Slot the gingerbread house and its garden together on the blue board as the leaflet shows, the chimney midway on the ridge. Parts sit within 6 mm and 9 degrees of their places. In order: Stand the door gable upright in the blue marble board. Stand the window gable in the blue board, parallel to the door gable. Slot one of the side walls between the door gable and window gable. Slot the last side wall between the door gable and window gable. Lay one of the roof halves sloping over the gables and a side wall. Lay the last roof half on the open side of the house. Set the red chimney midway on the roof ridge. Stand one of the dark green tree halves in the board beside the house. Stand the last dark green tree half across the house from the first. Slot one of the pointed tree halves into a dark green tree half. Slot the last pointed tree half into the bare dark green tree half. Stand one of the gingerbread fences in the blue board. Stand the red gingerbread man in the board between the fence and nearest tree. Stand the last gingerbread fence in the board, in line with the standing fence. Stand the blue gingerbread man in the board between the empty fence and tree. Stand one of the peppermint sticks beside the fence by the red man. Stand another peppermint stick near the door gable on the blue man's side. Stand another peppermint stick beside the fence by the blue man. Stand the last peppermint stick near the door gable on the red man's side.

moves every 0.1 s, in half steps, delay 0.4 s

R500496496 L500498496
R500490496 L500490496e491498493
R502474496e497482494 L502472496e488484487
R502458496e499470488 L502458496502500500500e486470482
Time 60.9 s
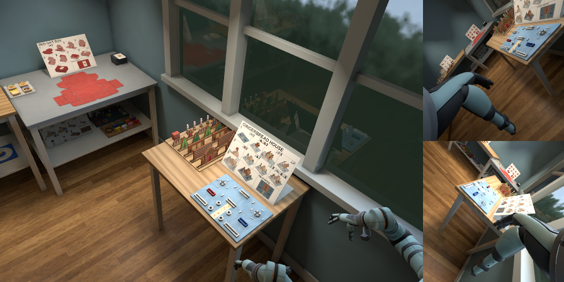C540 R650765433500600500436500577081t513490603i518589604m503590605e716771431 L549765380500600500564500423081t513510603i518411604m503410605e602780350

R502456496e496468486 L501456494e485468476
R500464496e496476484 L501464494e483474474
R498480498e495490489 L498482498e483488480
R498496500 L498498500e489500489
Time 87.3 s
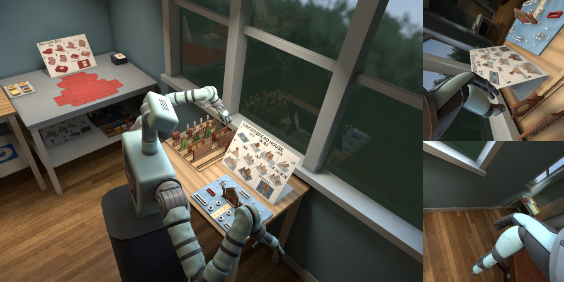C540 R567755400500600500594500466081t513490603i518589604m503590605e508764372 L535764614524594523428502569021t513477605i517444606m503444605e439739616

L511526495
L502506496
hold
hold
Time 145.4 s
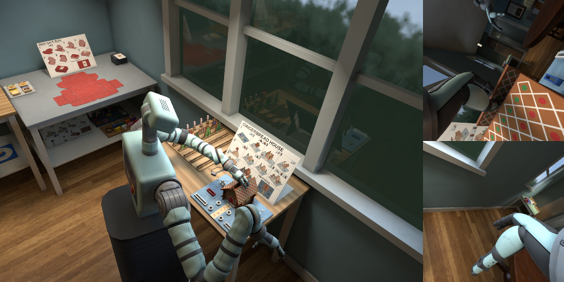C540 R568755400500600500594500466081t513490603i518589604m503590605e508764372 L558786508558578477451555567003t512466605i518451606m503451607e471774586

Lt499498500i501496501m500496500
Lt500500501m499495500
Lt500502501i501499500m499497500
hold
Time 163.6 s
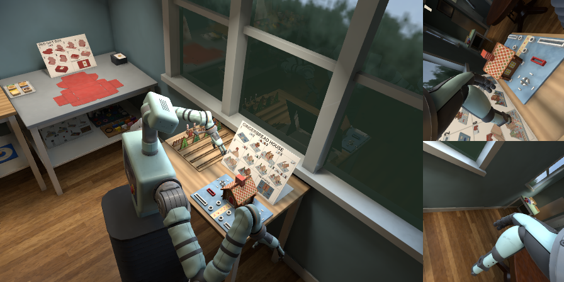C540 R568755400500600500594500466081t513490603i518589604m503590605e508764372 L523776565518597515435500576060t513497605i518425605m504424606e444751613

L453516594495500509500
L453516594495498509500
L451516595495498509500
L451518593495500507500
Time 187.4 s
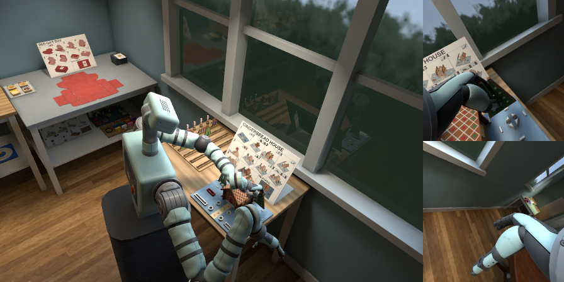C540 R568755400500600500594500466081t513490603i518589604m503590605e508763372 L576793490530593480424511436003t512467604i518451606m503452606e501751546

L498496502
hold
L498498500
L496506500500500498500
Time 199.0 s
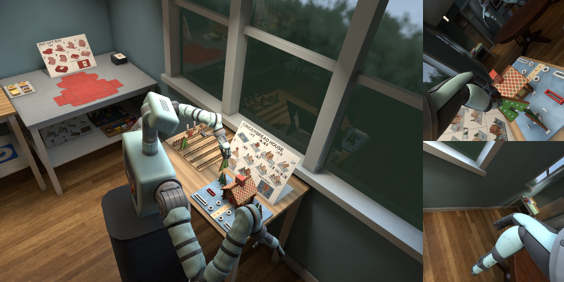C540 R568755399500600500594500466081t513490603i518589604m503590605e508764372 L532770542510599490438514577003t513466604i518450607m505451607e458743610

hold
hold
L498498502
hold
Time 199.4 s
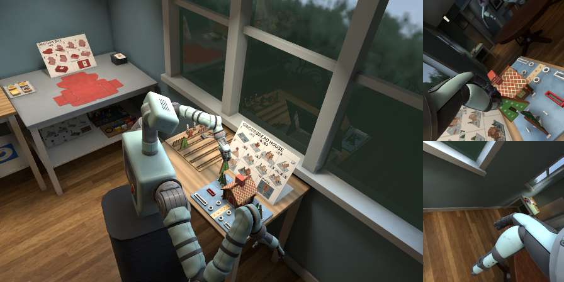C540 R568755400500600500594500466081t513490603i518589604m503590605e508764372 L532772541510599489438515577003t513466604i518450607m505451607e459745610

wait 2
L496506502
L494516503500502498500
L494528503
L496536502
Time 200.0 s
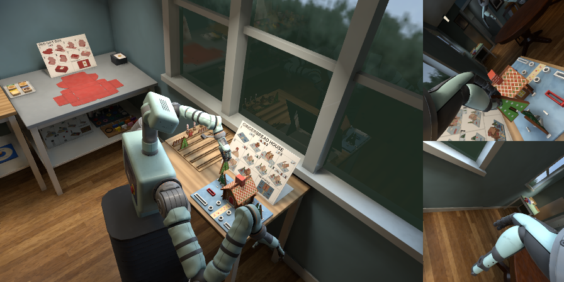C540 R568755400500600500594500466081t513490603i518589604m503590605e508764372 L532772541510599489438515577003t513466604i518450607m505451607e459745610

L498544502
L498550500
L498554500
L496552500
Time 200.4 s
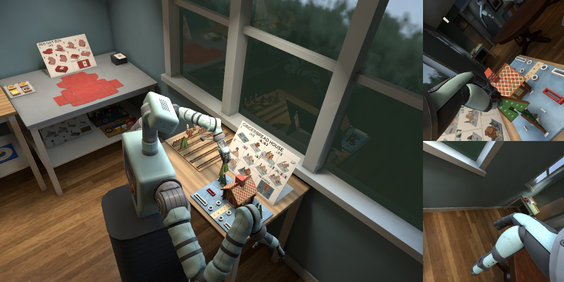C540 R568755400500600500594500466081t513490603i518589604m503590605e508764372 L532776541511599489439515578003t513466604i518450607m505451607e458748609

L496544500
L498534500
L498518500500500500500
L498504500
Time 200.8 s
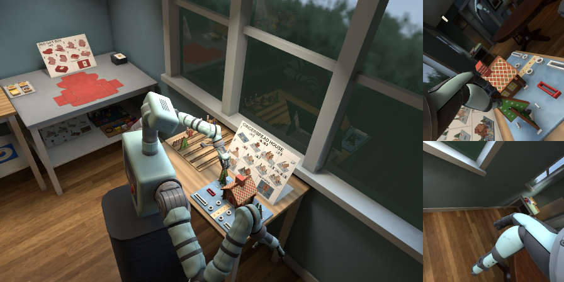C540 R568755400500600500594500466081t513490603i518589604m503590605e508764372 L532788542511599489439515578003t513466604i518450607m505451607e456754608

hold
hold
hold
Lt499499499i500502499m500504498
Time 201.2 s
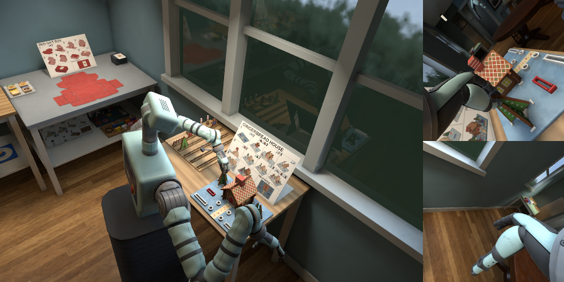C540 R568755400500600500594500466081t513490603i518589604m503590605e508764372 L532795541510599489439515578003t513466604i518450607m505451607e455759607

Lt499500500i500501500m500501500
Lt500501500i500499500m500499500
L496492500i500498500m500498500
L496478500t500501500i500497500m500498500
L498462500t500502500i500497500m500497500
L498458502t500505500i500495500m500495500
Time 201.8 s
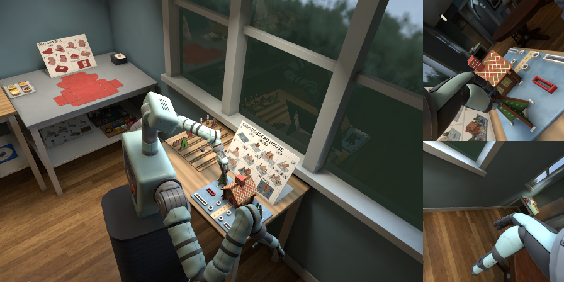C540 R568755400500600500594500466081t513490603i518589604m503590605e508764372 L532795541510599489439515578004t513467605i519450606m505451607e455759607

L498462500t500509499i499495499m500493498
L498474500t500508500m499496498
Li499499499
hold
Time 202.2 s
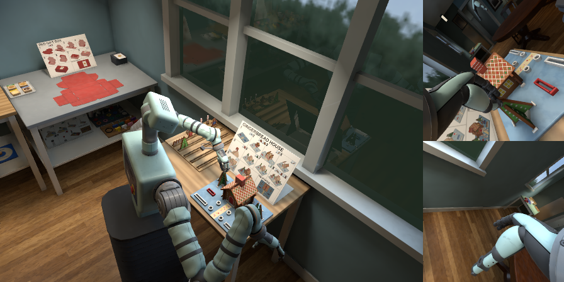C540 R568755400500600500594500466081t513490603i518589604m503590605e508764372 L532791541510599489439515578008t513469605i519447606m505449607e455757607

hold
L484490516
L468482534
L454482552502498502500
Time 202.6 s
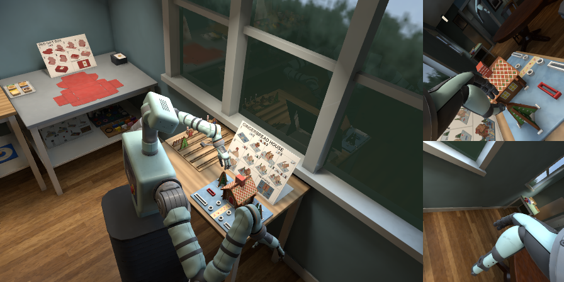C540 R568755400500600500594500466081t513490603i518589604m503590605e508764372 L532786541510599489439515578021t513477605i518443605m504443606e456753608

L444486567502498504500
L436490574502498504500
L433494577502498504500
L433496579504498503500
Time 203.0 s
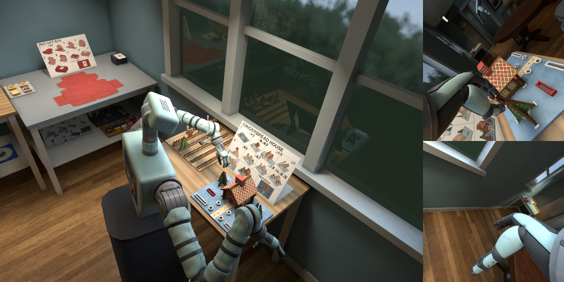C540 R568755399500600500594500466081t513490603i518589604m503590605e508764372 L529784545511599489439515578021t513478605i517444605m504443605e452752610

L433498579505500505500
L433500581503500506500
L433500579503498506500
L431500579505498505500
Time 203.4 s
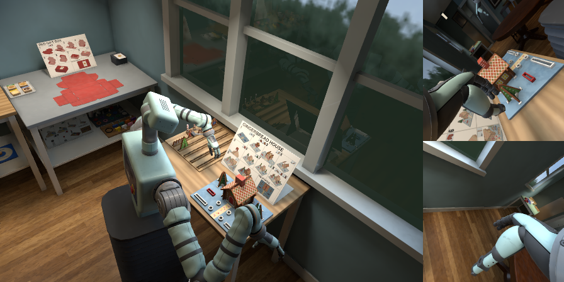C540 R567755400500600500594500466081t513490603i518589604m503590605e508764372 L516782561509599491437512577021t513478605i517444605m504443605e434744616

L433502581504498503500
L433504581504498503500
L433506579505498505500
L433506579505498505500
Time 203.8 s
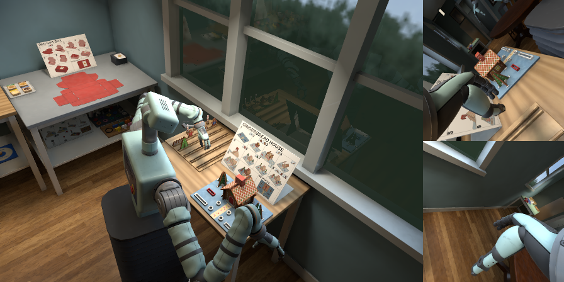C540 R568755400500600500594500466081t513490603i518589604m503590605e508764372 L502783578506600494436508577021t513478605i517444605m504443605e416734617

L435508576502498504500
L442510568502498504500
L451510558502498504500
L461516543
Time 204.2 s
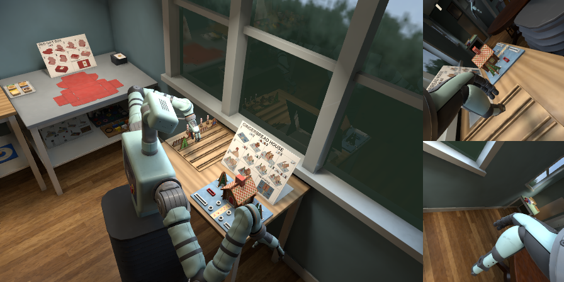C540 R567755400500600500594500466081t513490603i518589604m503590605e508764372 L488784596503600497435504576021t513478605i517444605m504443605e404721613

L473524527502500502500e492514501
L486520514
L493508505
hold
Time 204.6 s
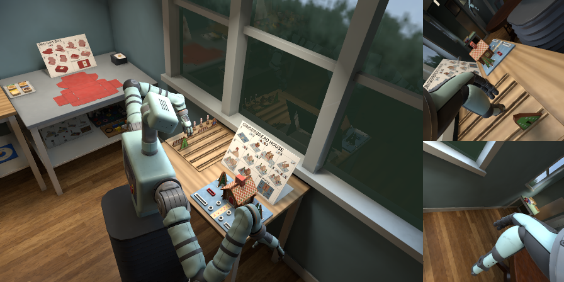C540 R567755400500600500594500466081t513490603i518589604m503590605e508764372 L475786611501600499434502575021t513478605i517444605m504443605e401710610

hold
hold
hold
hold
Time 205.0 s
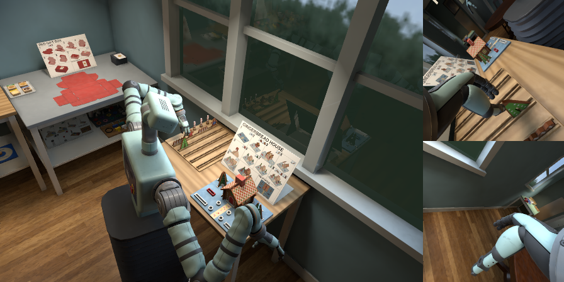C540 R567755400500600500594500466081t513490603i518589604m503590605e508764372 L472791615500600499434501575021t513478605i517444605m504443605e399713610

L500496496
hold
hold
hold
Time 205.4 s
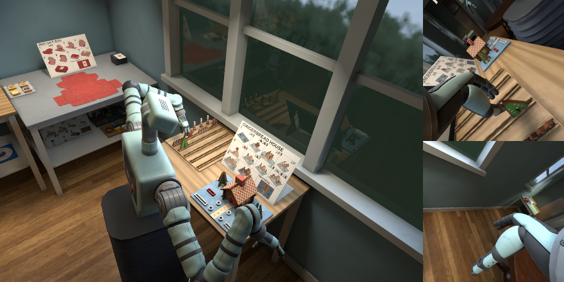C540 R568755400500600500594500466081t513490603i518589604m503590605e508764372 L472791615500600499434500575021t513478605i517444605m504443605e399713610

hold
Le490522501
Le476544501
Le472556499
Le474570499
Le475578497
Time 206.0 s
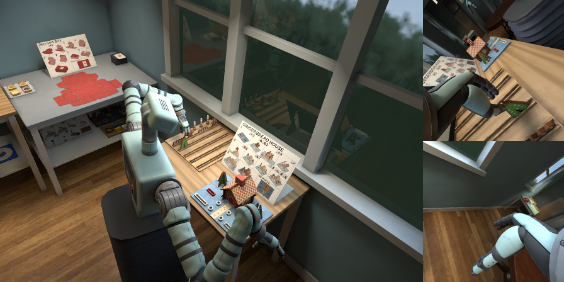C540 R567755400500600500594500466081t513490603i518589604m503590605e508764372 L472790615500600499434500575021t513478605i517444605m504443605e400713610

Le485558496
hold
hold
L498516498
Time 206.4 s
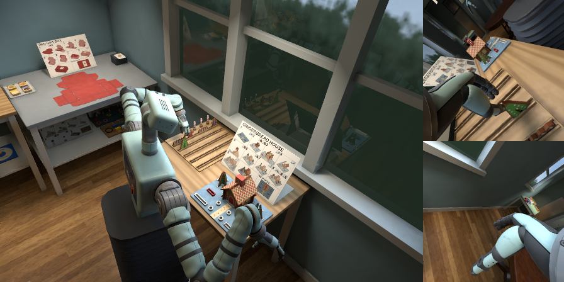C540 R567755400500600500594500466081t513490603i518589604m503590605e508764372 L472790615500600499434501575021t513478605i517444605m504443605e394725610

L498534498
L498538498502500500500
L498532498
L498518498
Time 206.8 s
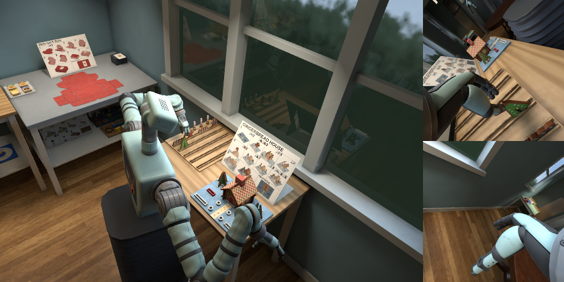C540 R567755400500600500594500466081t513490603i518589604m503590605e508764372 L472790615500600499434500575021t513478605i517444605m504443605e392732609

hold
hold
hold
Lt500495500i501504500m499504500
